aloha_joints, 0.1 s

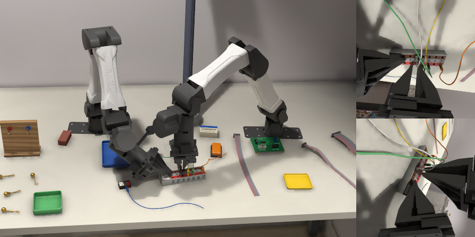R joints 19 8 142 -11 48 49, 324 -60 34, 24 80 -55, 10 55 83, 0. L joints 50 33 77 64 99 55, 316 -25 49, 17 2 -98, -10 100 1, 12. Camera 1728 -114 1160, -83 4 -55, 2 100 5
[0.879, 0.578, 1.343, 1.125, 1.719, 0.968, 0.17, 0.336, 0.136, 2.474, -0.195, 0.835, 0.857, 0.00]

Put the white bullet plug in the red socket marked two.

[0.891, 0.578, 1.390, 1.094, 1.720, 0.977, 0.17, 0.338, 0.148, 2.474, -0.207, 0.837, 0.847, 0.00]
